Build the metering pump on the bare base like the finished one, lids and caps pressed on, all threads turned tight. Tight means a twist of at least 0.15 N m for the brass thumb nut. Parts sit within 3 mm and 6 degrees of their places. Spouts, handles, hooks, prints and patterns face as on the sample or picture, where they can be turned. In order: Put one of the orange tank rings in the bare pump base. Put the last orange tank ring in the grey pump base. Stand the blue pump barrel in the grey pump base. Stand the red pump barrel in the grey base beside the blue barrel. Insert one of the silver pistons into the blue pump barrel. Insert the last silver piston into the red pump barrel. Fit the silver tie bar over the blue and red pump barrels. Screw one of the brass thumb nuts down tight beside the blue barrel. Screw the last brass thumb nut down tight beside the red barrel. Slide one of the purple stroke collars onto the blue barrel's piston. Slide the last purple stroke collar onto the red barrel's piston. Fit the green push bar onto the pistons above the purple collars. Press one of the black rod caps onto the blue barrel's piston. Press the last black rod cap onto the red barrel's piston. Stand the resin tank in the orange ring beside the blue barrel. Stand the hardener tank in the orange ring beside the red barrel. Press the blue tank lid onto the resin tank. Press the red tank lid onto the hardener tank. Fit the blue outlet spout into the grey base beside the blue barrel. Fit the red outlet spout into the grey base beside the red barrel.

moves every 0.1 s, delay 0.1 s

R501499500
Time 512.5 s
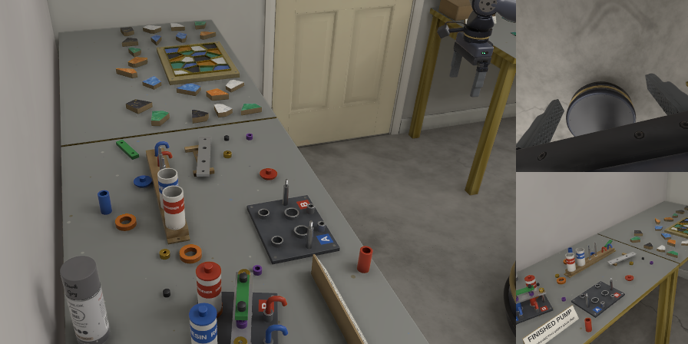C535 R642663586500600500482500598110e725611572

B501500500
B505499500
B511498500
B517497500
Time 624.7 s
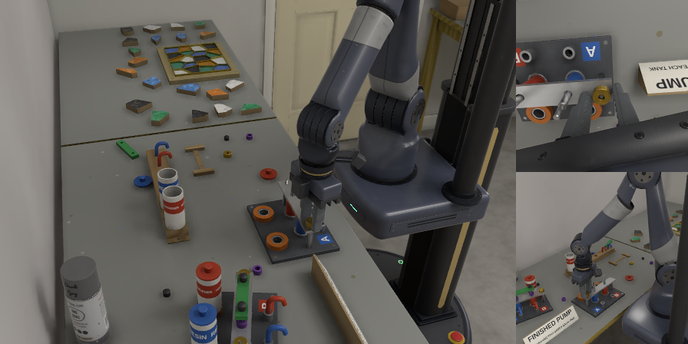C535 R533684465500600500560500420029e566561508

R500500501500524500500
R501500501500543500500
R501500501500551500500
R501500500500554500500
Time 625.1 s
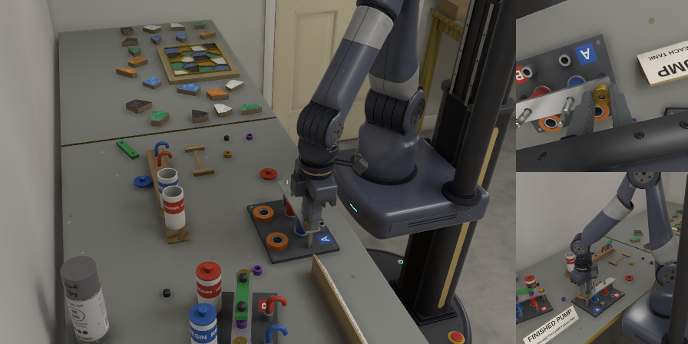C535 R533684465500600500512500401021e566561508

R501500500500555500500
R501500500500555500500
R501500500500555500500
R501500500500555500500
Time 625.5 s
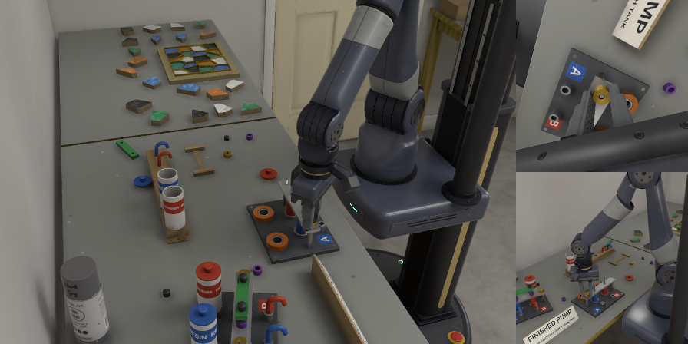C535 R533684465500600500435500424021e566561508

R500500500500555500500
R500500500500555500500
R500500499500555500500
R500500499500555500500
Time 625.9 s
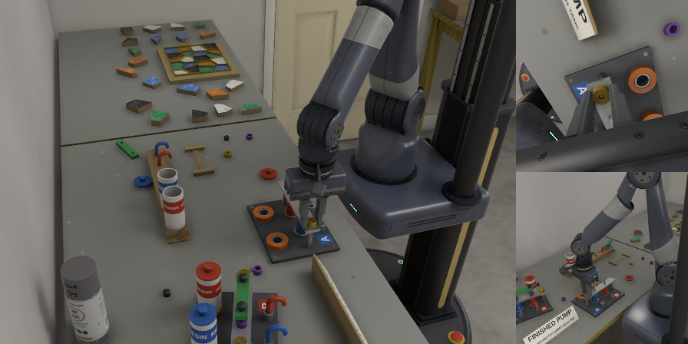C535 R533684465500600500400500496021e566561508

R500500499500555500500
R500500499499555501500
R500500499499555501500
R499500499500554500500
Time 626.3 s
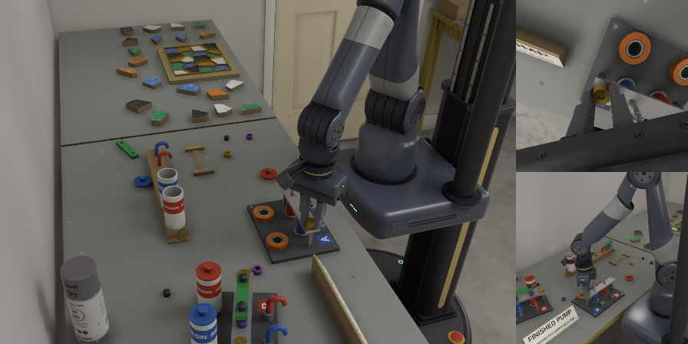C535 R533684465500600500429500570021e566561508

R499500500500555500500
R499500500500556501500
R499500500500555501500
R499500500500554501500
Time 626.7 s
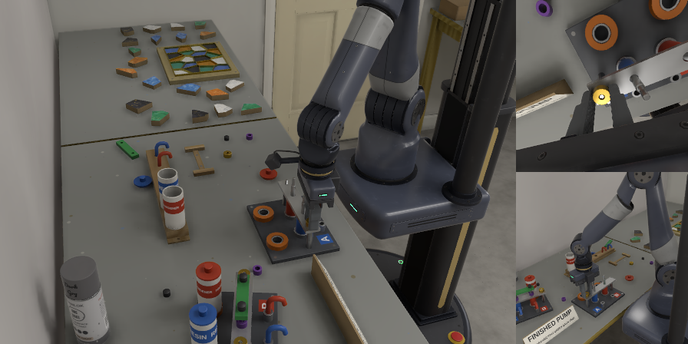C535 R534684465500600500512500599021e566561507

R499500500500555501500
R499500500500555501500
R499500501500555500500
R499500501500555500500
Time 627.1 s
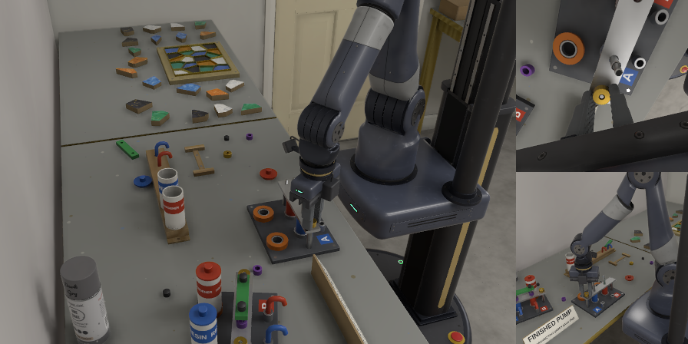C535 R533684464500600500575500566021e566561507

R499500501500554501500
R499500501500554501500
R500500501500553500500
R500500501500548500500
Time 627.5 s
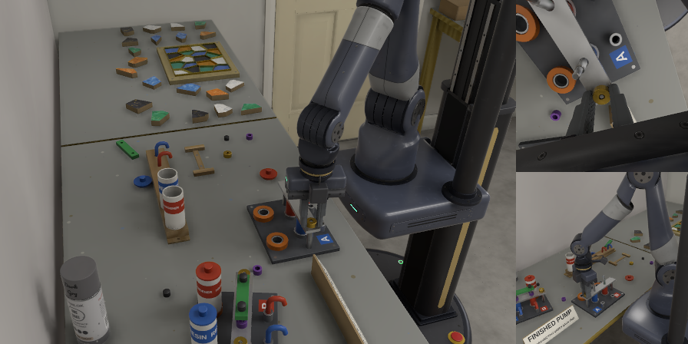C535 R533684464500600500600500491021e566561507

R500500501500539500500
R500500501500523500500
R500500501500508500500
hold
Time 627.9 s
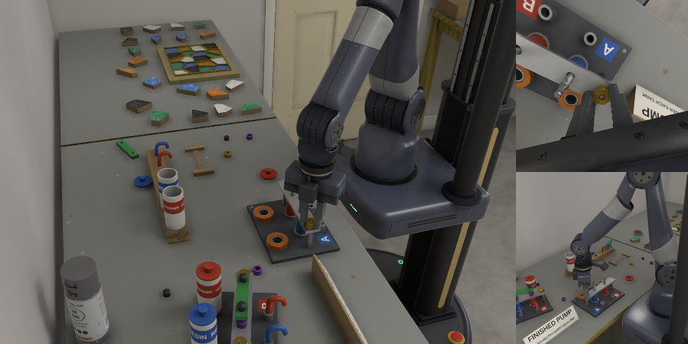C535 R533684464500600500590500455021e566561507

hold
hold
R500500501500484500510
R500500501500467500508
R500500501500456500500
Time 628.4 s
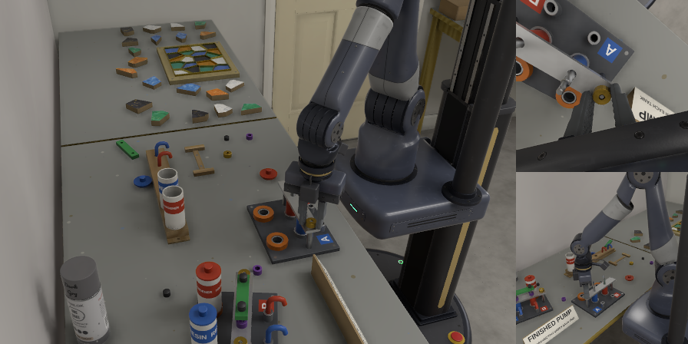C535 R533684465500600500599500486029e566561507

R500500501500449500500
R500499501500446500500
R500499500500446500500
R500500500500446500500
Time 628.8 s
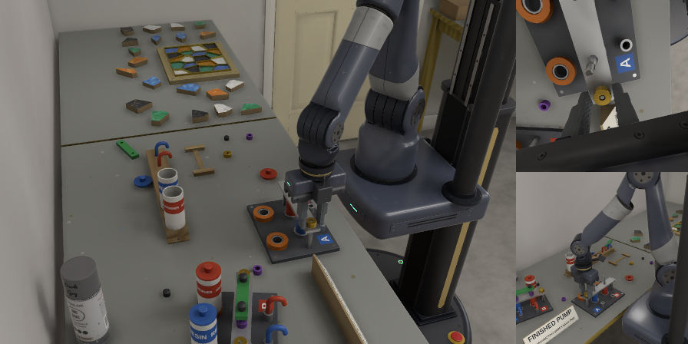C535 R533684465500600500585500553029e566561507

R500500501500445500500
R500499501500445500500
R500499501500446499500
R500500501500446499500
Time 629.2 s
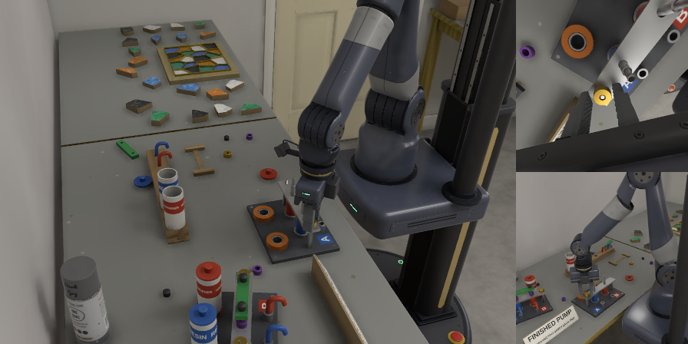C535 R533684465500600500509500600029e566561507

R500500501499446500500
R500500501499445500500
R500499501500445500500
R500500500500446500500
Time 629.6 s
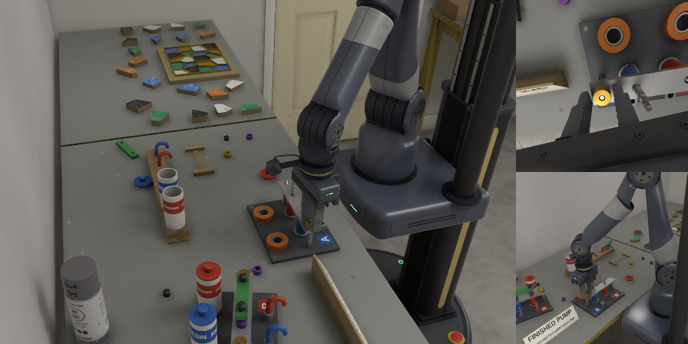C535 R533684465500600500441500580029e566561508

R500500500500446500500
R500500501500446500500
R500499501500445500500
R500499501500446500500
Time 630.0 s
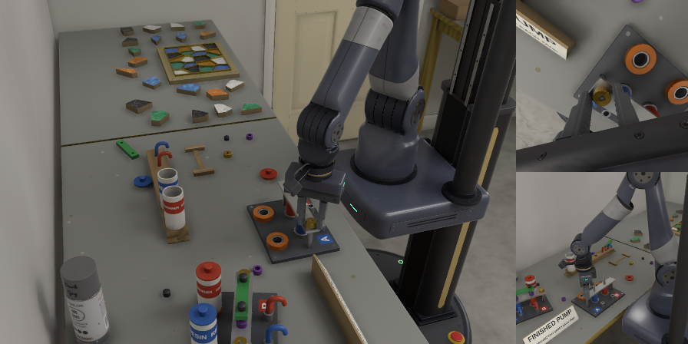C535 R533684465500600500401500512029e566561507

R500499501500446500500
R500500501500446500500
R500500500500445500500
R500500500500445500500
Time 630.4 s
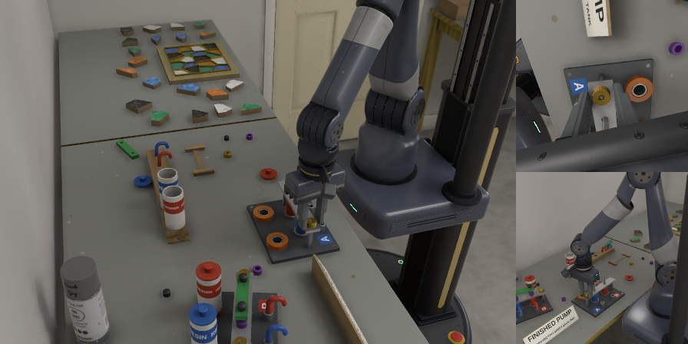C535 R533684464500600500424500435029e566561507

R500499501500446500500
R500499501500446500500
R500500501500446500500
R500500501500446500500
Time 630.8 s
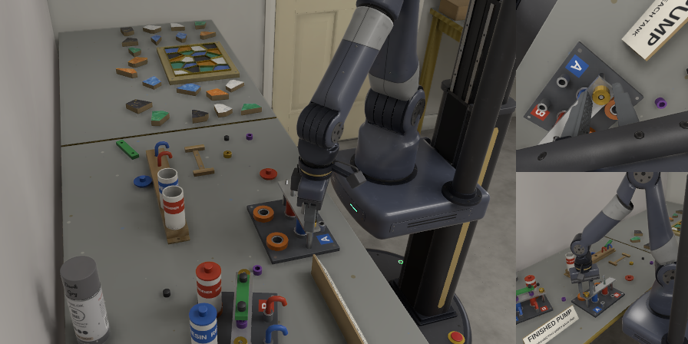C535 R533684464500600500494500400029e566561507

R500500501500446500500
R500499501499453500500
R500499501499464500483
R500500501500493500500
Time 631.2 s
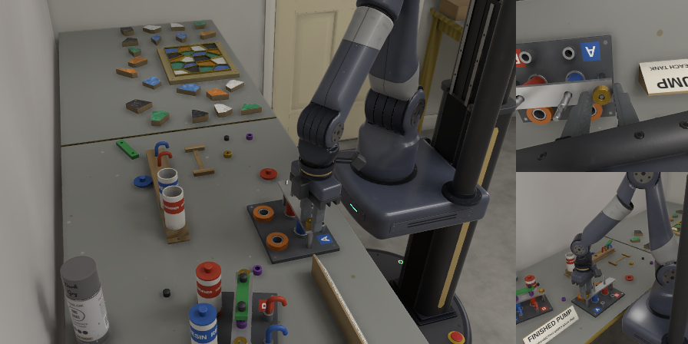C535 R533684465500600500560500420029e566561508

R501500500500523500500
R500500501500543500500
R500500501500552500500
R500500500500555500500
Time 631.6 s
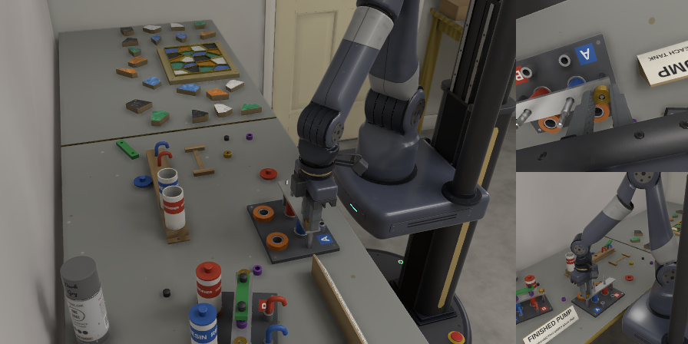C535 R533684465500600500510500401021e566561507

R500500500500554500500
R500500500500555500500
R500500500500555500500
R500500500500555500500
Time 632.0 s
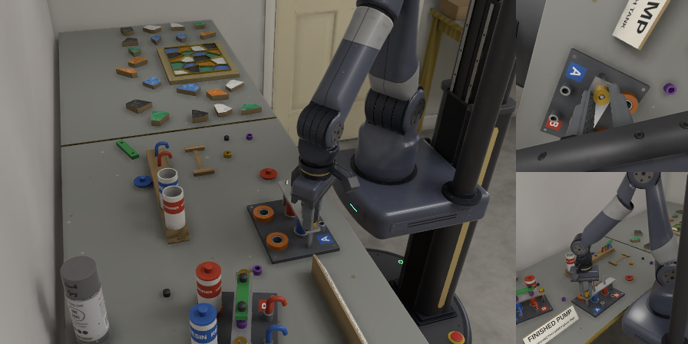C535 R533684465500600500427500431021e566561507

R500500500500555500500
R500500500500555500500
R500500500500555500500
R500500500500555500500
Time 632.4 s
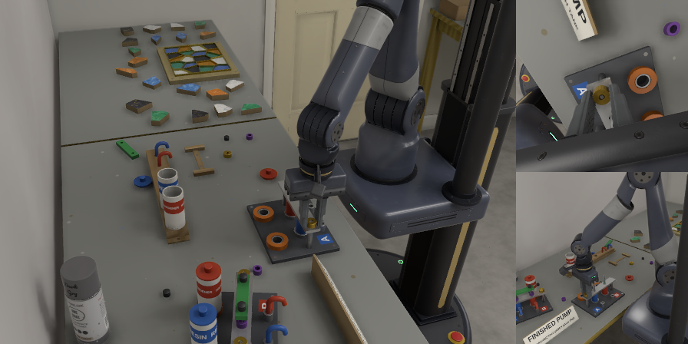C535 R533684465500600500400500497021e566561507

R500500500500554500500
R500500500500554500500
R500500500500555500500
R499500500500554500500
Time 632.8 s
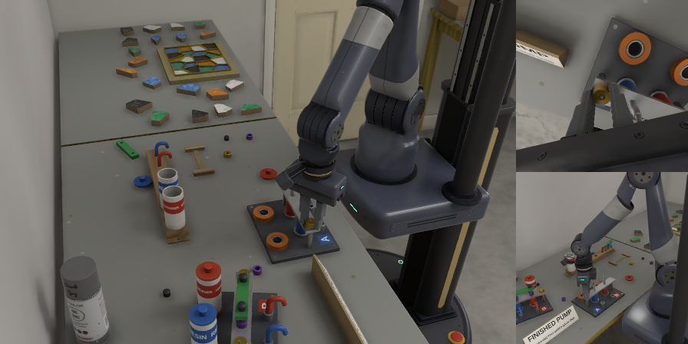C535 R533684465500600500429500570021e566561507

R499500500500555500500
R499500500500554501500
R499500500500555501500
R499500500500554500500
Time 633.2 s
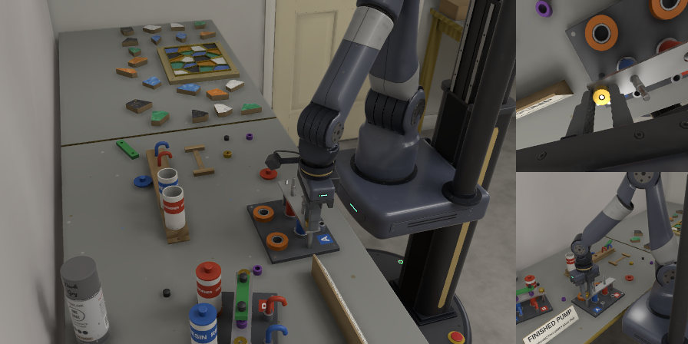C535 R533685465500600500503500600021e566561507

R499500500500555500500
R499500500500554500500
R499500500500554500500
R499500501500555500500
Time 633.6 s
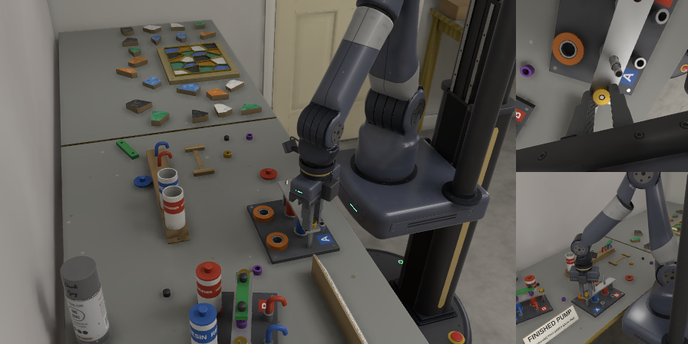C535 R533685465500600500582500558021e566561507

R499500501500554500500
R500500501501554500500
R500500501501554500500
R500500501500548500500
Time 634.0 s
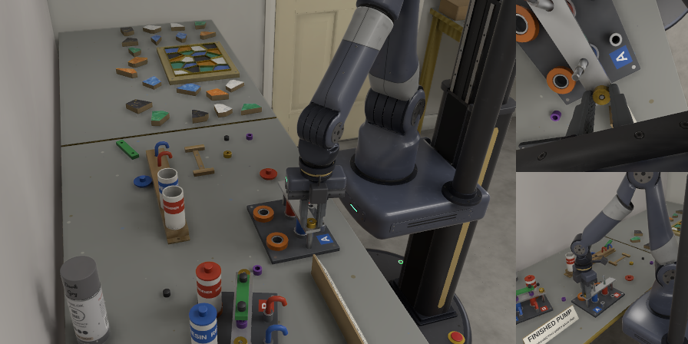C535 R533685465500600500600500491021e566561507

R500500501500539500500
R500500501500523500500
hold
hold
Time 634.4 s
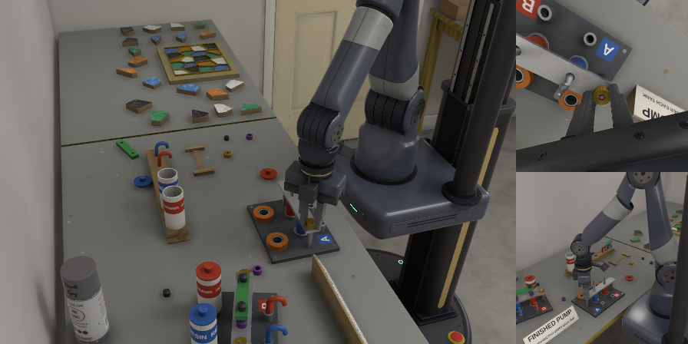C535 R533685465500600500589500455021e566561507

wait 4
R501501501
hold
hold
R500500501
hold
hold
hold
R500500501500485500510
R501501501500468500508
R501501501500457500500
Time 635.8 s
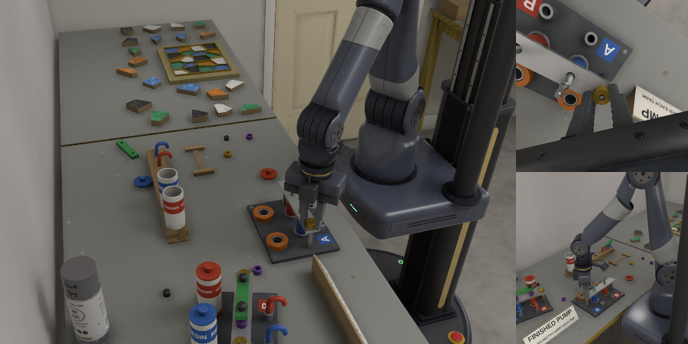C535 R533685465500600500595500470028e565561507

R500500501500451500500
R500499501500448500500
R500499501500447500500
R500499500500447500500
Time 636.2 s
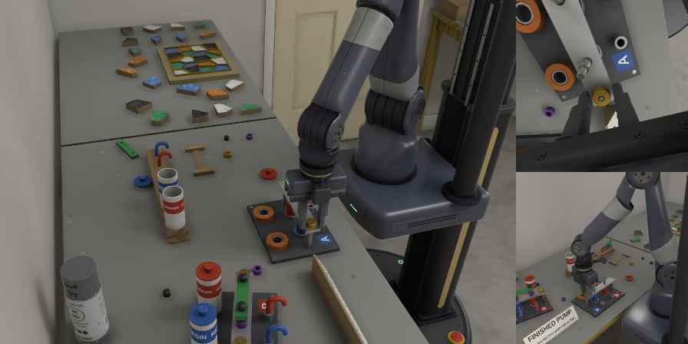C535 R533685465500600500591500542029e566561507

R500500500500448500500
R500500501500447500500
R500500501500447499500
R500499501500448499500
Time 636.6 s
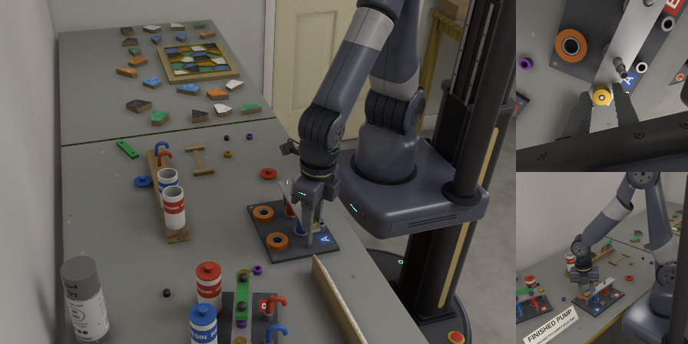C535 R534685465500600500534500594029e566561507

R500499501500447500500
R500500501500447500500
R500500501500447500500
R500500501500448500500
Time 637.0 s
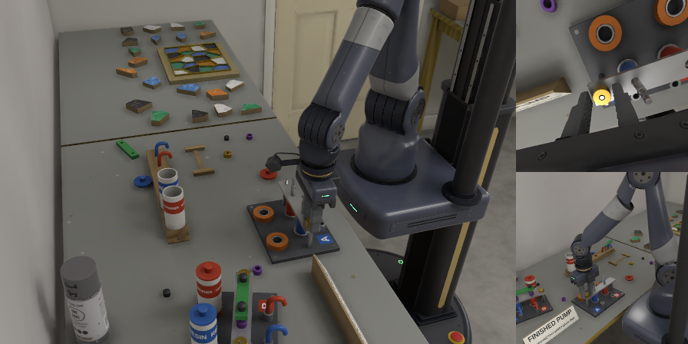C535 R533685465500600500456500590029e566561507

R500499501500447500500
R500499500500447500500
R500500500500448500500
R500500501500447499500
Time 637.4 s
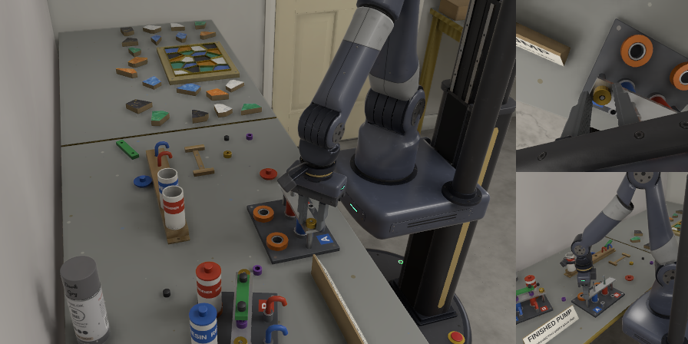C535 R533685465499600500405499532029e566561507

R500500501500448499500
R500499501500447500500
R500499501500447500500
R500500501500447500500
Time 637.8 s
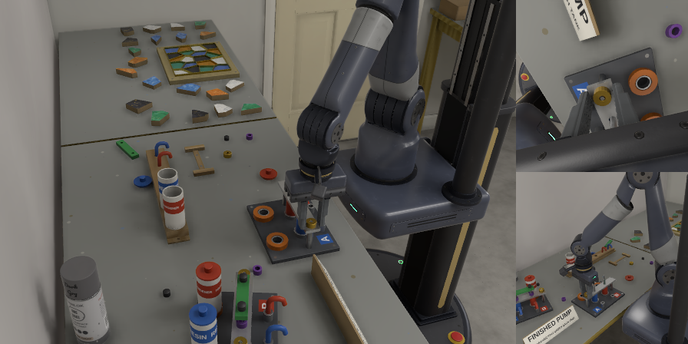C535 R533685465500600500411500454029e566561507

R500500500500449500500
R500499500500454500500
R500499501500464500483
R500500501499493500500
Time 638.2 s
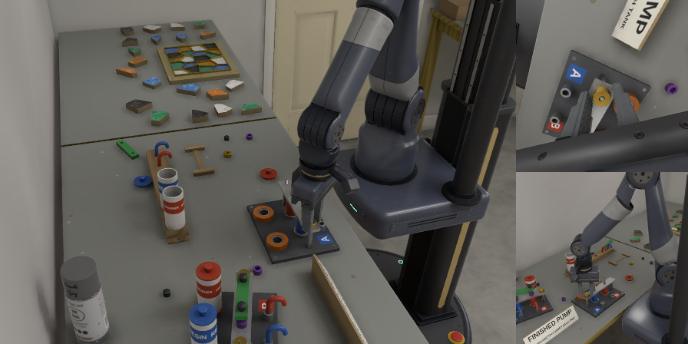C535 R533685465500600500462500407029e566561507

R500500501499523500500
R500500501500542500500
R500500501500550500500
R500500501500552500500
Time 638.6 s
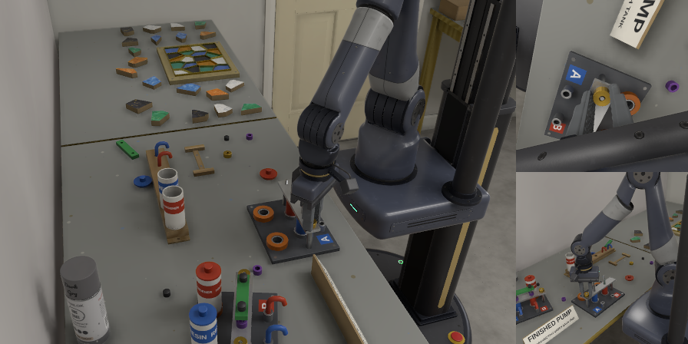C535 R533685465500600500431500427021e566561507

R500500501500552500500
R500500501500553500500
R500500501500553500500
R500500501500553500500
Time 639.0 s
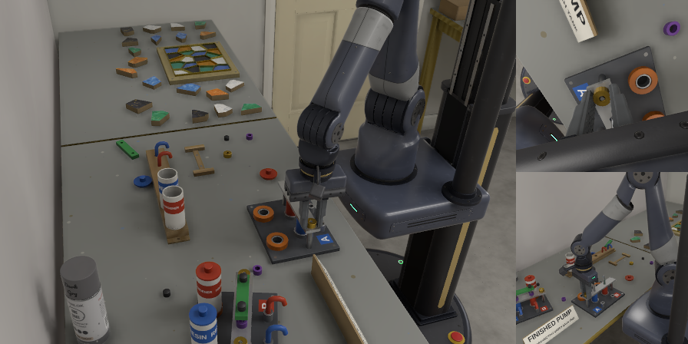C535 R533685465500600500400500507021e565561507

R500500501500553500500
R501500501500553500500
R501500501500553500500
R501500501500553500500
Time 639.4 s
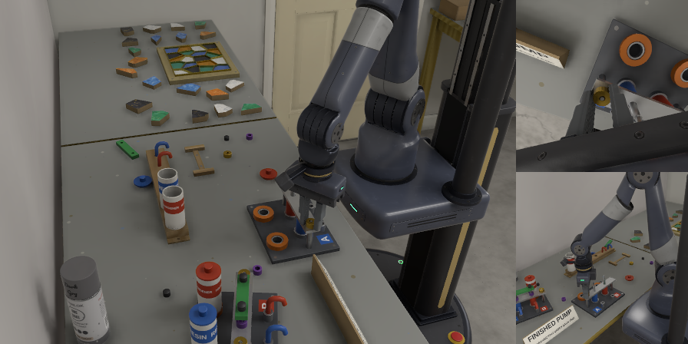C535 R533685465500600500428500570021e565561507

R501500501500553500500
R501500501500553500500
R501500501500552500500
R501500501500553500500
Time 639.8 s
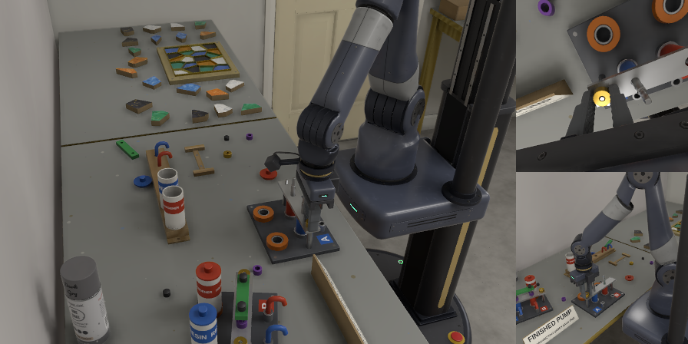C535 R533685465500600500499500600021e565561507

R501500501500553500500
R501500500500553500500
R501500500500552500500
R501500500500553500500
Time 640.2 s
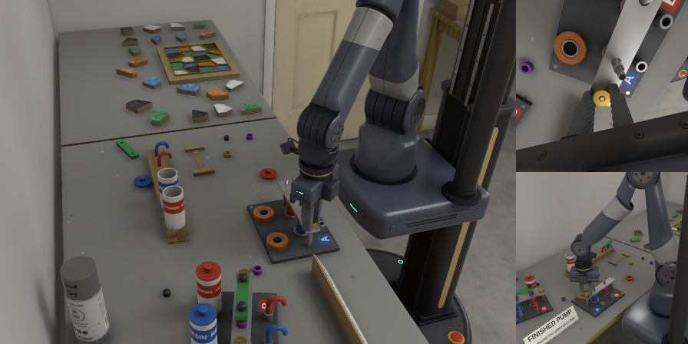C535 R533685465500600500571500571021e565561507

R501500500500553500500
R501500500500553500500
R501500500500552500500
R500500500500546500500
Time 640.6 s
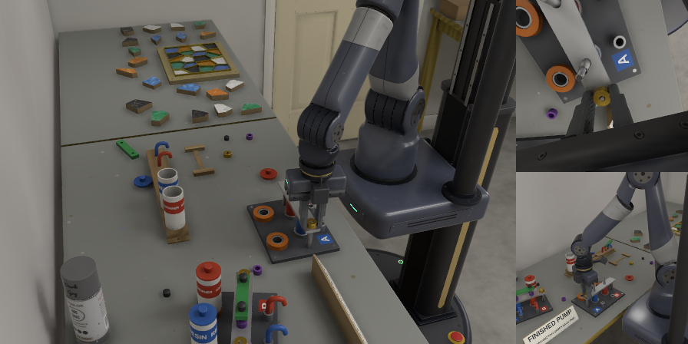C535 R533685465500600500600500490021e565561507

R500500500500539500500
R500500500500522500500
hold
hold
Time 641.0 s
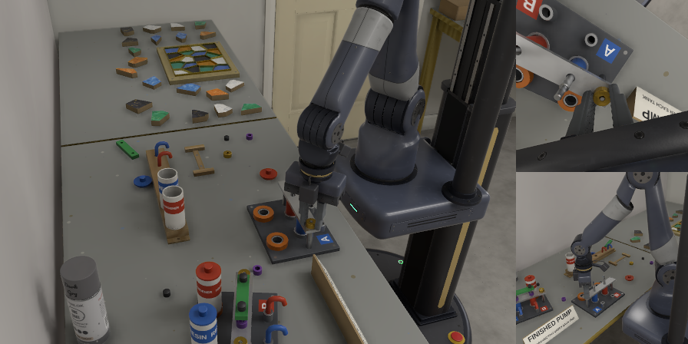C535 R533685465500600500590500456021e565561507

R500500500500486500510
R500500500500470500508
R500500500500459500500
R500500501500455500500
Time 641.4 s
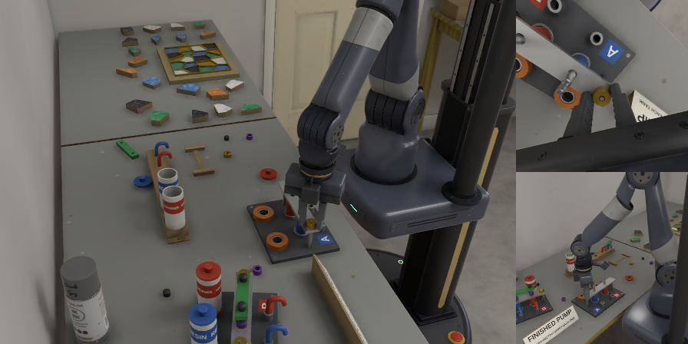C535 R533685465500600500599500484029e565561507

R500499501499457500500
R500499501499465500500
R500500501500479500500
hold
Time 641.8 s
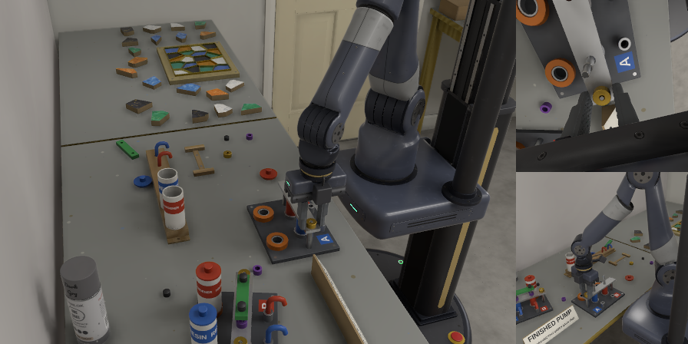C535 R533685465500600500592500540029e565561507

hold
R500499501500500500483
hold
hold
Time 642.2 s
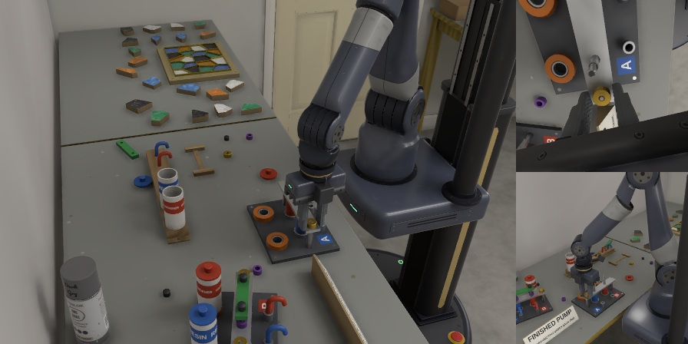C535 R533685465500600500590500543023e565561507

hold
hold
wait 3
R500500501500505500500
R500500501500509500500
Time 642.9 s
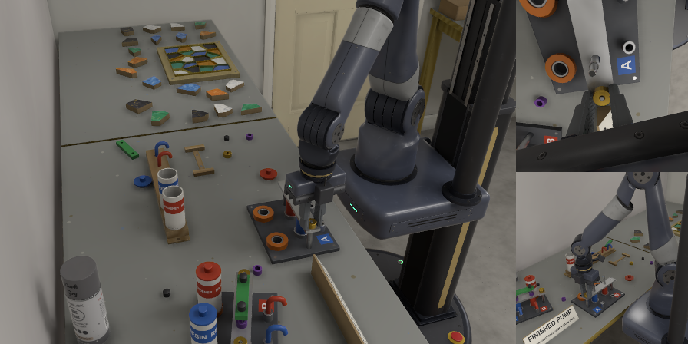C535 R533685465500600500591500540021e565561507

R500500501500507500500
hold
hold
R500500500500506500500
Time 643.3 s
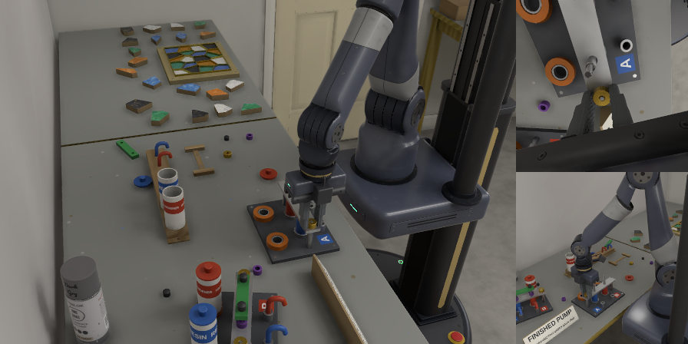C535 R533685465500600500594500535021e565561507

R500500500500510500500
hold
hold
hold
